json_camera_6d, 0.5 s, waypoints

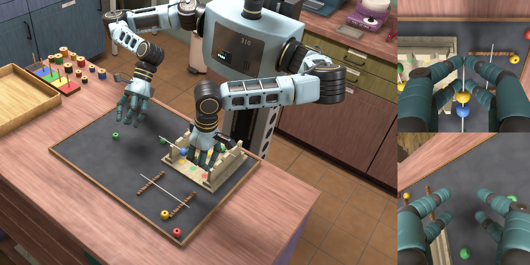R -222 -38 1247, -32 95 -1, -58 -19 79, 32, tips 19 -24 131, 19 24 131, -19 24 131, -19 -24 131. L 14 84 1114, -4 76 65, -61 50 -62, 0, tips 19 8 131, 19 -8 131, -19 -8 130, -19 8 131. Base. Camera 949, 8 -74 -67
{"right": {"position": [-0.222, -0.038, 1.247], "rotation": [-0.750, -0.259, -0.608, -0.579, -0.186, 0.794], "gripper": 0.032, "thumb": [0.019, -0.024, 0.131], "index": [0.019, 0.024, 0.131], "middle": [-0.019, 0.024, 0.131], "ring": [-0.019, -0.024, 0.131]}, "left": {"position": [0.014, 0.084, 1.114], "rotation": [0.794, 0.416, -0.443, -0.607, 0.496, -0.621], "gripper": 0.000, "thumb": [0.019, 0.008, 0.131], "index": [0.019, -0.008, 0.131], "middle": [-0.019, -0.008, 0.130], "ring": [-0.019, 0.008, 0.131]}, "base": [0.000, 0.000, 0.000]}

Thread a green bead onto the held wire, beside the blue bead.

{"right": {"position": [-0.279, -0.026, 1.298], "rotation": [-0.369, -0.281, -0.886, -0.779, -0.427, 0.460], "gripper": 0.032, "thumb": [0.019, -0.024, 0.131], "index": [0.019, 0.024, 0.131], "middle": [-0.019, 0.024, 0.131], "ring": [-0.019, -0.024, 0.131]}, "left": {"position": [0.014, 0.084, 1.113], "rotation": [0.794, 0.416, -0.443, -0.607, 0.496, -0.622], "gripper": 0.000, "thumb": [0.019, 0.006, 0.129], "index": [0.019, -0.003, 0.129], "middle": [-0.019, -0.003, 0.128], "ring": [-0.019, 0.003, 0.128]}, "base": [0.000, 0.000, 0.000]}
